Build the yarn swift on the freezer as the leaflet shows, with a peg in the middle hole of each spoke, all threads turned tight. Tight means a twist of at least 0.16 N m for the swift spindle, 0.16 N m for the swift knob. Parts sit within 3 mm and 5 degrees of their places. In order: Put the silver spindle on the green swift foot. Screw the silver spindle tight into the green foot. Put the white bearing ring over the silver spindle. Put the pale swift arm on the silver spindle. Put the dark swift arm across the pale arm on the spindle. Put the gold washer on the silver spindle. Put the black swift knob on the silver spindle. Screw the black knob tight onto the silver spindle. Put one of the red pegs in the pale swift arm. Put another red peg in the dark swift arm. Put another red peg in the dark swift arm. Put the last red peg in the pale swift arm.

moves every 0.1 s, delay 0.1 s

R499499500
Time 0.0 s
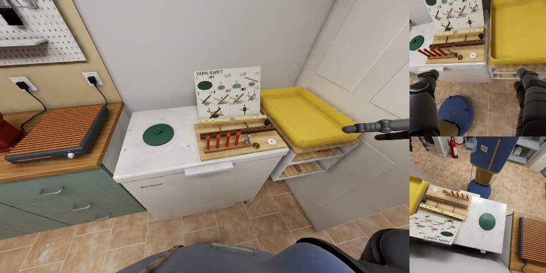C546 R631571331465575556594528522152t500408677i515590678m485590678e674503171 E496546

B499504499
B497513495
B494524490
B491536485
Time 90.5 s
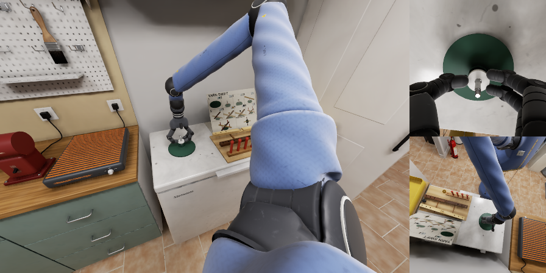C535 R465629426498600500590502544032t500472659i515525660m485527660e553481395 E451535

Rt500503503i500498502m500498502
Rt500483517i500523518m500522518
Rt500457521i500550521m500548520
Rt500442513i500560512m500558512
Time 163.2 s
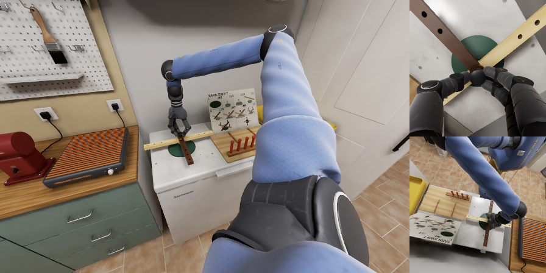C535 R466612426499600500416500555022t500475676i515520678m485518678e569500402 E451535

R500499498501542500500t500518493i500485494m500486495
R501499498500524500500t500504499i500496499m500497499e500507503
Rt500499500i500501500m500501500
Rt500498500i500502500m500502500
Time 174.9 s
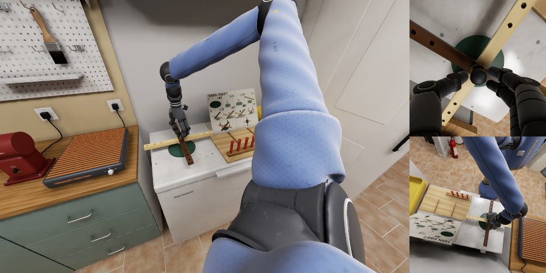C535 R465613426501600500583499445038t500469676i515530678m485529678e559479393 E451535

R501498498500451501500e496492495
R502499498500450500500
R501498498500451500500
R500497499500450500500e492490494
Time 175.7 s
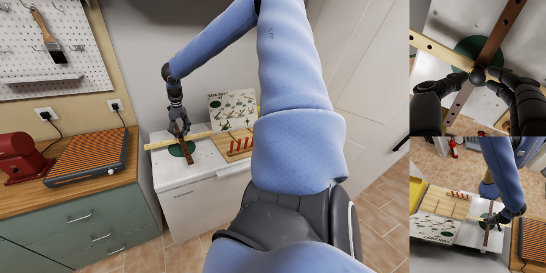C535 R466613426500600500555500583038t500469676i515530678m485529678e551466385 E451535

R500498499
hold
Rt500504500i500495500m500495500
hold
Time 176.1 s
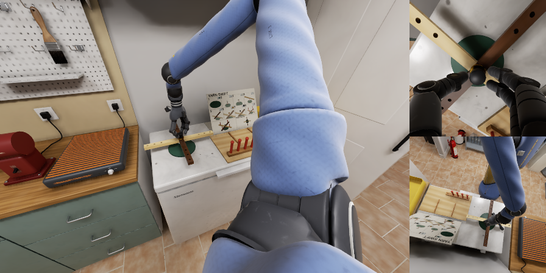C535 R466613426500600500549500587037t500469676i515529678m485529678e551465385 E451535

Rt500504500i500495500
Rt500499500i500495500m500495500
Ri500495500m500495500
Ri500495500
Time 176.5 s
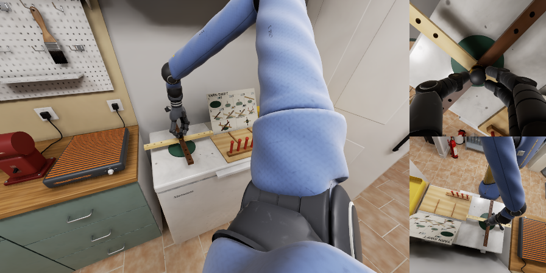C535 R466613426500600500549500587029t500472676i515523678m485523678e551465385 E451535

Ri500495500m500495500
Ri500501500m500495500
Ri500499500m500499500
Rt500511497i500491497m500492497
Rt500521493i500483494m500485494
Rm500485494
R500498498500513500500t500519493i500483494m500484494
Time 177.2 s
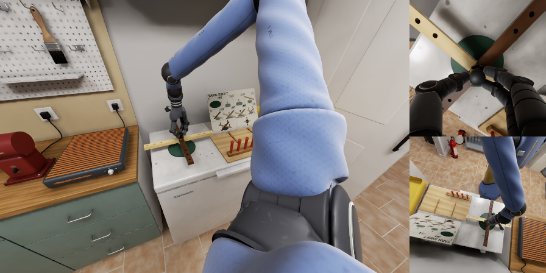C535 R466613426500600500550500587023t500474676i515520678m485518678e551465385 E451535

R500498498500533500500
R499498498501546500500t500520492i500482493m500483493e511517512
R499498498501550500500t500523491i500480492m500481492
R499498498500550501500t500527489i500477491m500478491
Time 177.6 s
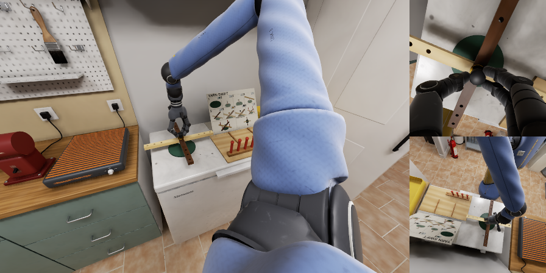C535 R466613426500600501580499559023t500474676i515520678m485518678e554469387 E451535

R499498498500550501500
R499498499500550500500
R499498499500550500500i500477490
R498498499500550500500e506517510
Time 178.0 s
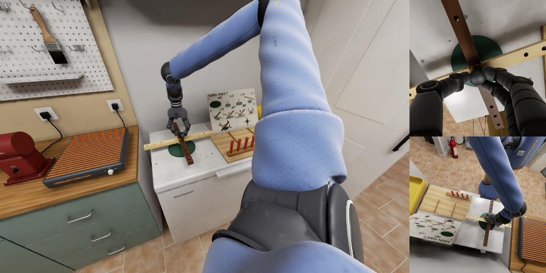C535 R466613426500600500598500478022t500474676i515520678m485518678e558476392 E451535

R499499499500549500500
R499499499501548500500e507519510
R499498499501547500500e509523512
R499499500500547500500
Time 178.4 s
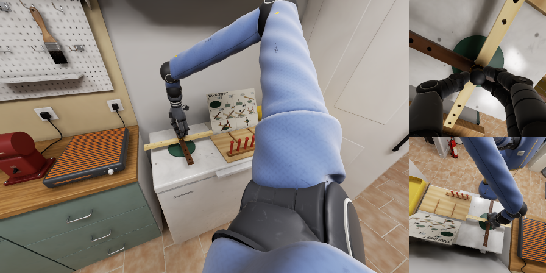C535 R465613426500600500557500418022t500474676i515519678m485518678e562484396 E451535

R499499500500548500500
R499499499501548500500
R500499500501548500500e506515507
R500499500500547500500
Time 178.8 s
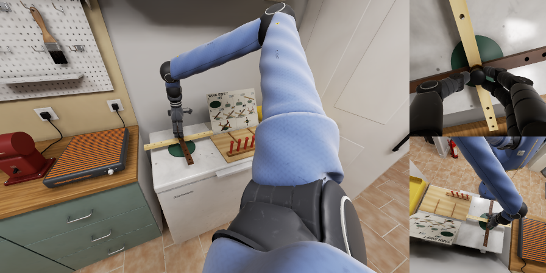C535 R465613426500600500488500401022t500474676i515519678m485518678e564489398 E451535

R500499500500547500500
R500499499501548500500
R500499499501548500500e506513505
R501499499500548500500
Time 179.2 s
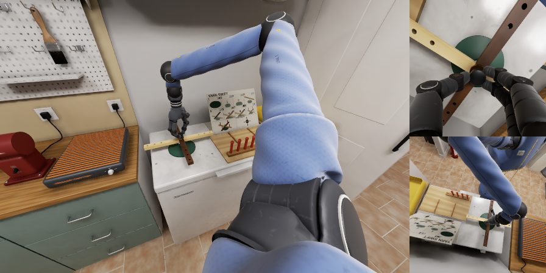C535 R465613426500600500425500433022t500474676i515519678m485518678e566494400 E451535

R501499499500548500500
R501499499501548500500
R501499499501547500500e503512504
R501499498500548500500
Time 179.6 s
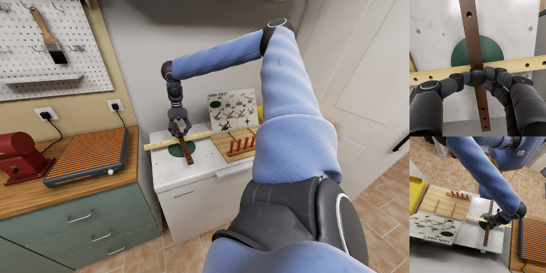C535 R466613426499600500400499490022t500474676i515519678m485518678e568496401 E451535

R501499498500548500500
R501499498500547499500e500509504
R501499498500548499500
R501499498500539500500t500515495i500487496m500488496
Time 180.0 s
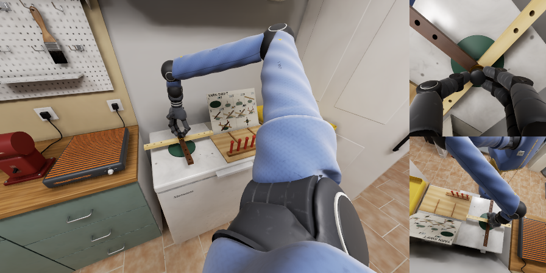C535 R466613426500600500424500566022t500474676i515519678m485518678e569500402 E451535

R501499498500520500500t500501500i500499500m500499500
Rt500499500i500501500m500501500
Rt500498500i500502500m500502500
Rt500497500i500503500m500503500
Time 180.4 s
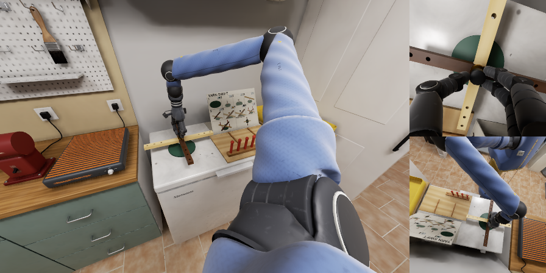C535 R466613426500600500445499583026t500472676i515521678m485520678e569500402 E451535

Rt500495500i500508500m500508500
R500499498i500508499m500510499
Rt500499500m500506499
Rt500502500i500502500m500503500
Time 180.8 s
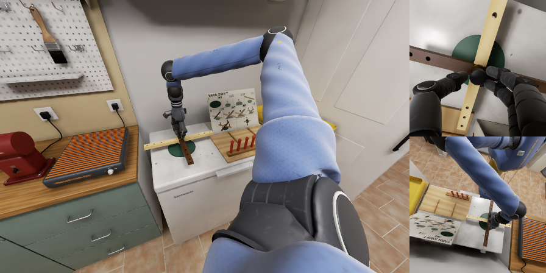C535 R466613426500600500445500583038t500468676i515529678m485528678e569500402 E451535

Rt500502500
Ri500499500
Ri500499500m500499500
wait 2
R500498499500481500500e498494498
R500498499500461500500
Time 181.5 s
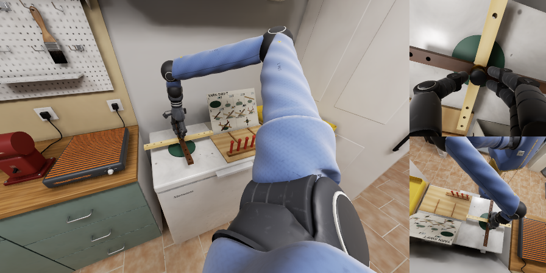C535 R466613426500600500442500581037t500470676i515529678m485529678e568499402 E451535

R499497499500453500500
R499498499500452500500
R500498499500451501500e499496499
R500498499500452500500
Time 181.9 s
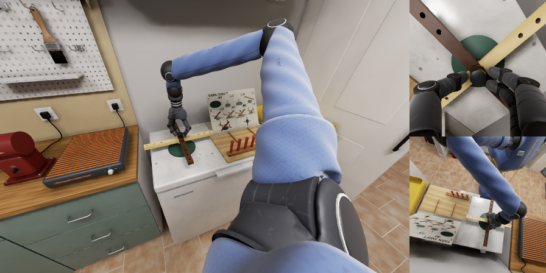C535 R466613426500600500403500523037t500470676i515529678m485529678e567495400 E451535

R500499499500452500500
R499498499500451500500e496495498
R499498498500451500500
R499498498500452500500
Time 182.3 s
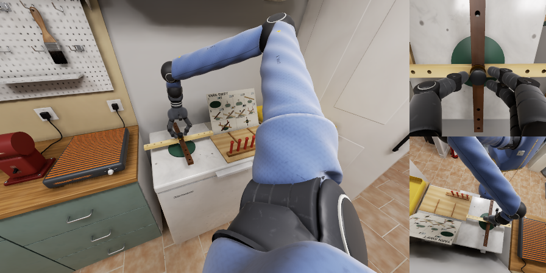C535 R466613426500600500412500452037t500470676i515529678m485529678e565491399 E451535

R500498498500452500500
R500498498500451500500e496494498
R499498499500451500500
R500498499500452500500
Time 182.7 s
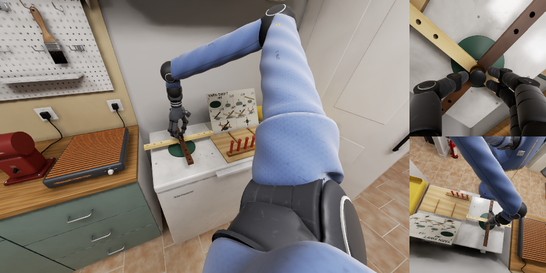C535 R465613426500600499467499405037t500470676i515529678m485529678e563487397 E451535

R500498498500452500500
R500498497500451500500e495492497
R500498498500451501500
R500498499500452500500
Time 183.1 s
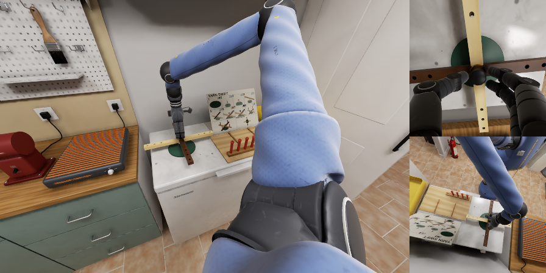C535 R465613426500600499540499408037t500470676i515529678m485529678e561482395 E451535

R500498498500452500500
R500498498500451500500
R501498498500451501500e495492495
R501498498500452500500
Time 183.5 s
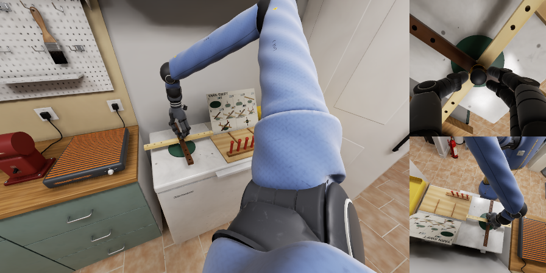C535 R465614426501600500587499450037t500470676i515529678m485529678e557477392 E451535

R502498498500452500500
R500498498500452500500e493492495
R500498499500451500500
R501498499500451500500
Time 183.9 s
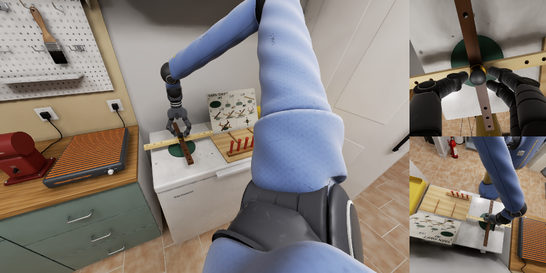C535 R466613426501600500595499530037t500470676i515529678m485529678e554470388 E451535

R501498499500451501500
R501498498500452500500
R501498499500459500500
R500498499500478500500
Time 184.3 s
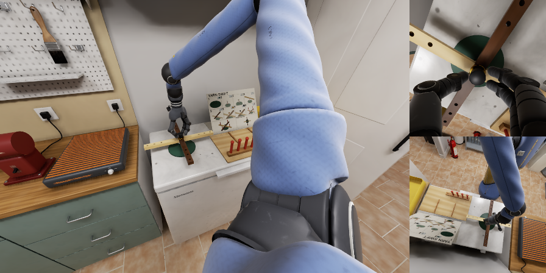C535 R466613426500600501551499586037t500470676i515529678m485529678e549464384 E451535

hold
R500498499
Rt500504500i500495500m500495500
hold
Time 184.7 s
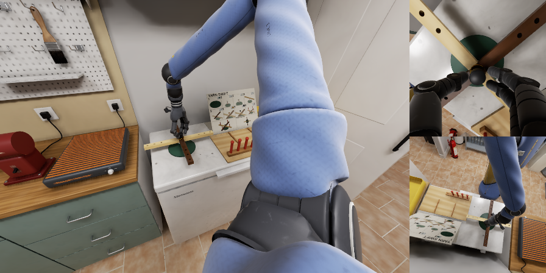C535 R466613426500600500540500591037t500470676i515529678m485529678e549463384 E451535

Rt500504500i500495500
Rt500499500i500495500m500495500
Ri500495500
Ri500495500m500496500
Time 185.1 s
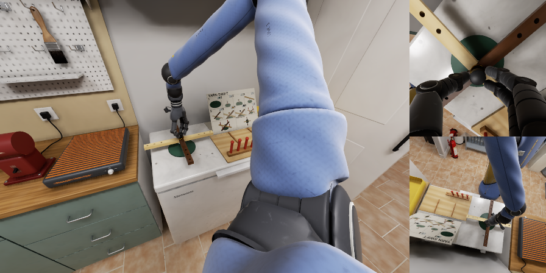C535 R466613426500600500541500591029t500472677i515523678m485523678e549463384 E451535

Ri500500499m500495500
Ri500501500
Rt500502499i500498499m500499499
Rt500512497i500490498m500492497
Rt500518494i500485495m500487495
Rt500519493i500484494m500485494
R500498498500508500500e504508507
R500498498500527500500t500518493i500484494m500485494
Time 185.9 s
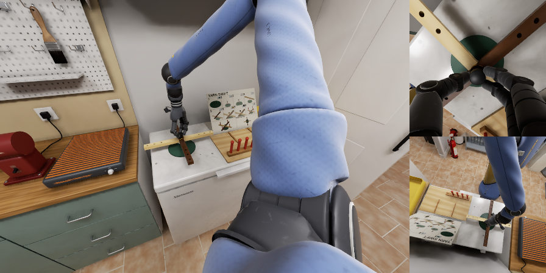C535 R466613426500600500542499591023t500474676i515520678m485519677e550464384 E451535

R500498498500542500500t500519493i500483494m500484494
R499498498501548500500t500522491i500481493m500482493
R499498498501549500500t500525490i500479492m500480492
R499498498500548500500t500527489i500478491m500479491
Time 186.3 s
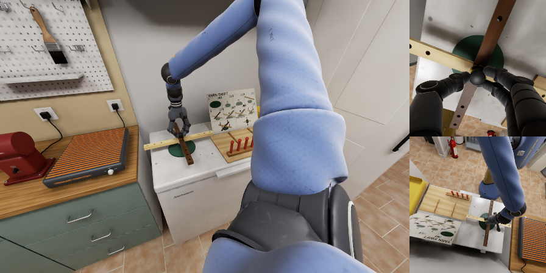C535 R466613426500600501582499557023t500474676i515520678m485518677e553468387 E451535

R499498499500549501500t500526489
R499498499500549500500
R499498499500549500500e507518511
R499499499501549500500
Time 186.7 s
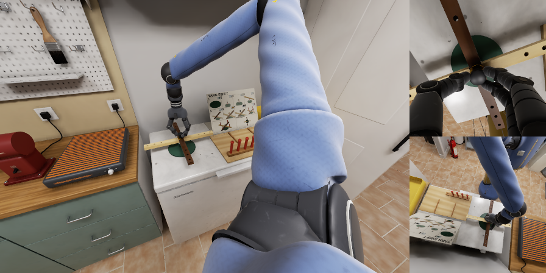C535 R466613426501600500597499477022t500475676i515520678m485518677e557476392 E451535

R499499499501549500500
R499498499500549500500
R499499500500549500500
R499499500501548500500e507517509
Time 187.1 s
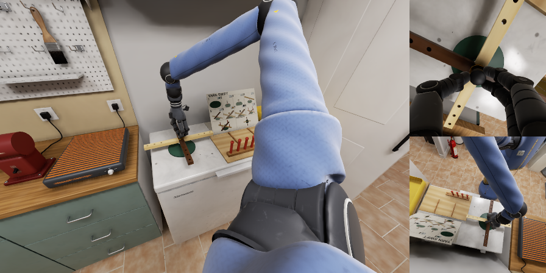C535 R465613426501600500564499423022t500475676i515520678m485518677e559480394 E451535

R500499500501549500500
R500499500500549500500
R500499500500549500500
R500499500501548500500
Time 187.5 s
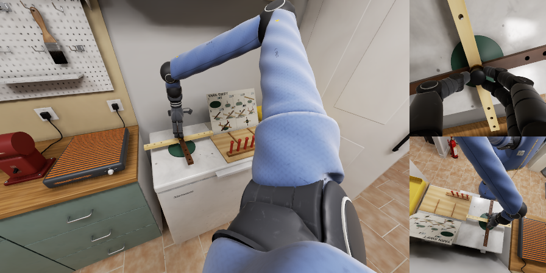C535 R465613426500600499495499400022t500475676i515520678m485518677e562486397 E451535

R500499499501549500500e506515506
R500499499501549500500
R501499500500549500500
R501499499500549500500
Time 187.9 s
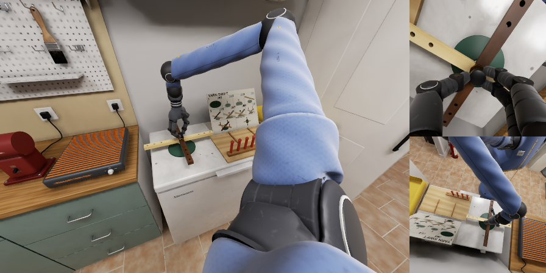C535 R465613426500600500423499436022t500475676i515520678m485518677e565491399 E451535

R501499499501549500500e504513506
R501499499501548500500
R501499499500548500500
R501499498500546500500
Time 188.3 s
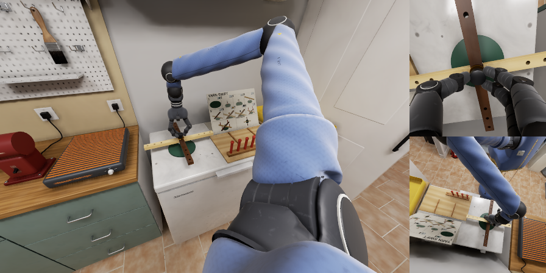C535 R466614426499600500400499505022t500474676i515520678m485518677e568496401 E451535

R501499498500540499500e497497499
R501499498500535499500
R500499498500529500500
R501499498500524500500
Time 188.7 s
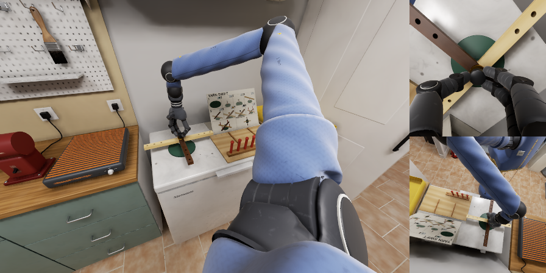C535 R466613426500600500419500559022t500474676i515519677m485518677e568495400 E451535

R501499498500519500500
R500499498500515500500
R500499498500509500500
hold
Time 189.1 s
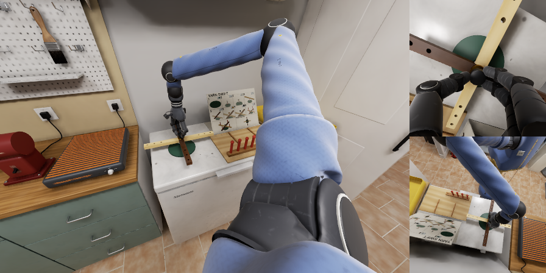C535 R466613426499600500437499578022t500474676i515519677m485518677e568496401 E451535

hold
R500499498500509499500
R500499498500516499500
R500499498500512500500
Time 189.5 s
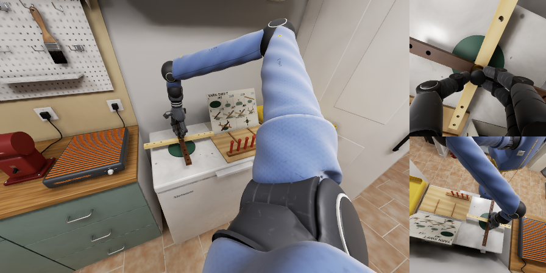C535 R466613426500600500443500582022t500474676i515519677m485518677e567496401 E451535

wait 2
Rt500520492i500484494m500483494
Rt500507498i500494498m500494498
Rt500499500i500501500m500501500
Rt500498500i500502500m500502500
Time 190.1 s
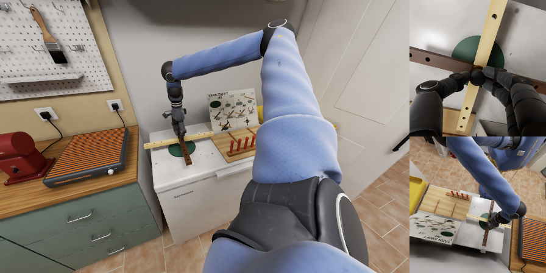C535 R466613426499600500448499586023t500474676i515519677m485520678e568496401 E451535

Rt500497500i500503500m500503500
Rt500496500i500504500m500503500
Rt500493500i500511500m500510500
Rt500496500i500512500
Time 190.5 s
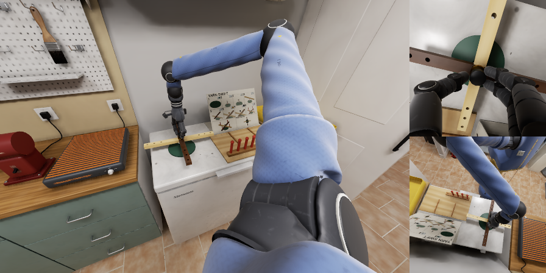C535 R466614426499600500449500586030t500470676i515523678m485523678e568496401 E451535

Rt500499500i500507500m500506500
hold
R500496498i500499500
R500489498
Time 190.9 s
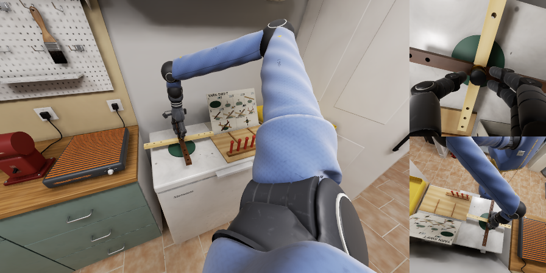C535 R466613426499600500449500586042t500467676i515532678m485531678e568496401 E451535

R502481498501498500500t500499500i500501500e501488494
R511476496505488499500t500502500i500498500m500498500e511482489
R521474492510478499500t500501500m500499500e525488487
R527477490512472499500t500503500i500497500m500497500e536497488
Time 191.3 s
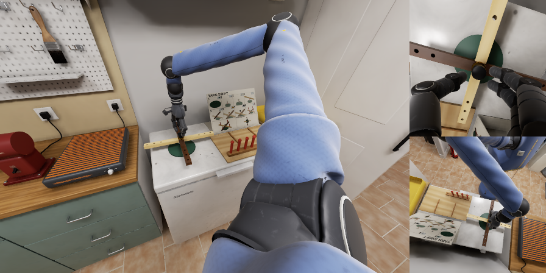C535 R469606425500600505439495579041t500468676i515532678m485530678e574490396 E451535

R528483490513469498500t500499500i500501500m500501500e540504489
R529487491512468497500t500500501i500500501m500501500e541510490
R529489490510468496500m500501500e543517490
R530490490509467494500t500503500i500497500m500497500e542522491
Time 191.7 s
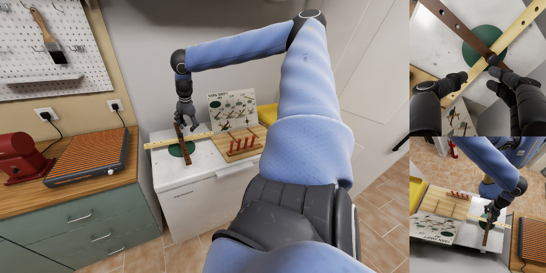C535 R481599422495597523410485541040t500468676i515531678m485530678e593494391 E451535

R530492490507467493500t500501500i500499500m500499500
R530494490505467491500
R530496491504468490500
R526496492504472490500
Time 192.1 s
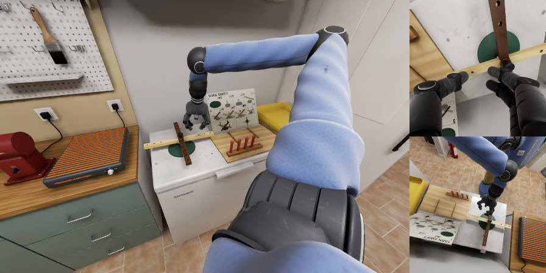C535 R494596419491595529401493491037t500469677i515529678m485529678e610506388 E451535

R523497493503475490500e521511491
R520498493502478491500e517495486
R519498493501480492500t500501500i500499500e515487483
R520498493501479491500e516499488
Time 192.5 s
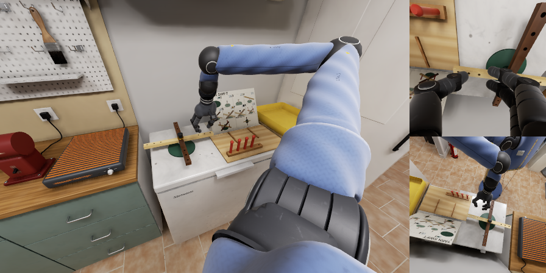C535 R504596416492595530411507455037t500469677i515529678m485529678e618505382 E451535

R522498493501477491500e519511490
R522500494500476492500e520509487
R521499494500477492500e517493482
R520499493500478492500e515478476
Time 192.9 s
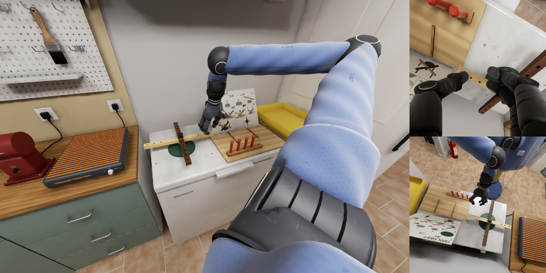C535 R513596414493596529434517427036t500470677i515529678m485529678e625505375 E451535

R522499492499476492500m500499500e515466468
R527499492497472492500e517466463
R530499493495468492500e520481468
R531501493493467493500e520495475
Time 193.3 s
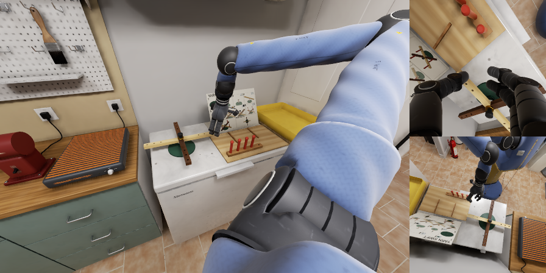C535 R524597412494597524470521407036t500470677i515528678m485528678e632492362 E451535

R530503493491468494500t500501500i500498500e511485476
R528504493490468494500t500504499i500496499m500498500e498470478
R524505493490470494500t500501500i500499500m500499500e493475488
R521510494492476495500t500505499i500496499m500497500
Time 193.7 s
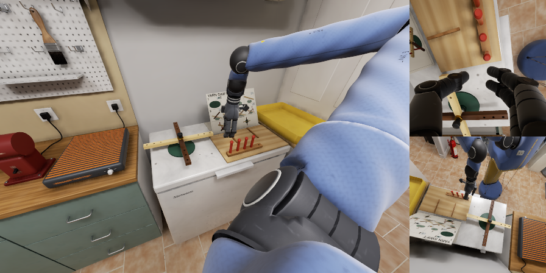C535 R536599409496600508519509402032t500472676i515526678m485527678e633483353 E451535

R515514496494483496500t500499500i500501500m500499500
R508514498497492498500i500501500
R502510498t500498501
hold
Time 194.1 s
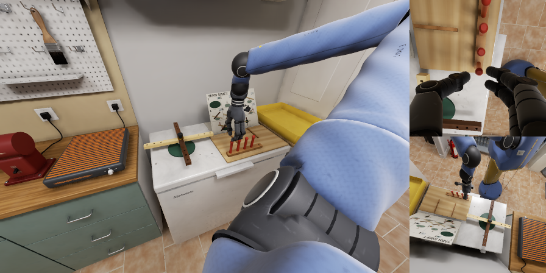C535 R542605408499600500539500408031t500472676i515526678m485526678e632484355 E451535

R499499498
hold
hold
hold
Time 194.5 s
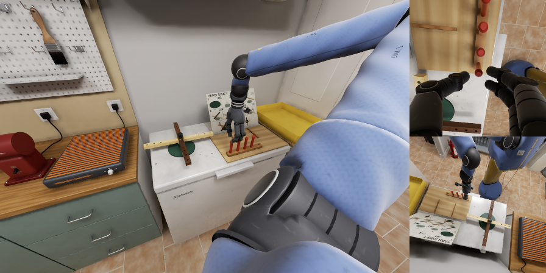C535 R542606407499600500539500408032t500472677i515527678m485526678e632484355 E451535

R499506499
R498513499m500501500
R499517499500499500500t500504499i500498500m500499500
R499517499t500504500m500498501
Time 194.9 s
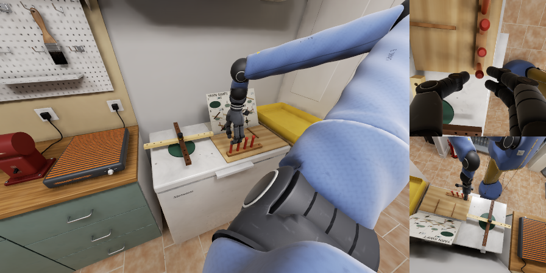C535 R541611408499600500540500408031t500473677i515526678m485526678e632487358 E451535

R500516498t500502499i500499500m500499500
R500515498t500504499i500497499m500496499
R500513498t500501500i500501500m500499500
R500510498t500503500i500498500m500498500
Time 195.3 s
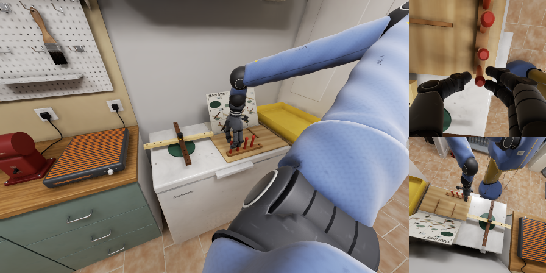C535 R541618408499600500540500408025t500477676i515524677m485524677e631490361 E451535

R500505499t500505499i500496499m500496499
R500501499t500499500i500501500m500500501
Rt500502500i500499500m500498500
Rt500501501i500499501
